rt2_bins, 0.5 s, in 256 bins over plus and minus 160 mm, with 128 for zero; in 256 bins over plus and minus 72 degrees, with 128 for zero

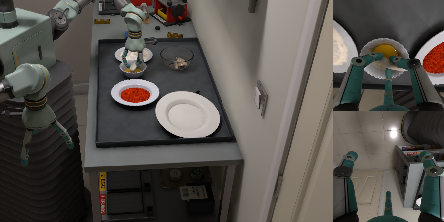R 418 -317 230, 0 0 -100, 0 100 0, 142, tips 0 -82 147, 71 41 147, -71 41 147. L 273 483 68, 0 1 -100, 92 -39 0, 27, tips 0 12 146, 21 -11 147, -26 -15 147. Base. Camera 1189 -1068 1108, -35 73 -59, 89 45 3

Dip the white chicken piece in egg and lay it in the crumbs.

0 128 128 128 128 128 128 0 128 128 128 128 128 128 128 128 128 128 128 107 128 128 128 233 128 128 128 128 128 128 128 128 128 128 128 128
